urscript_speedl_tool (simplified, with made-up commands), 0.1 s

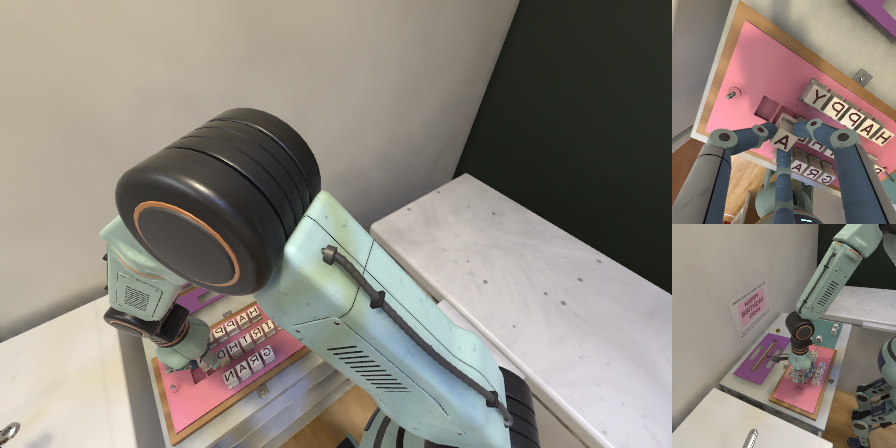R -291 647 201, 1 100 1, 82 -1 58, 23, tips 0 -18 146, 18 10 146, -18 10 146. Base. Camera 1544, 0 73 68, 100 0 0

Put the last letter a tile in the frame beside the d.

speedl(in_tool([-0.001, -0.003, 0.036, 0.00, 0.00, 0.00]), a=5)
rq_move(240)
set_thumb([0.000, 0.000, 0.000])
set_index([0.000, 0.000, 0.000])
set_middle([0.000, 0.000, 0.000])
set_base([0.000, 0.000, 0.00])
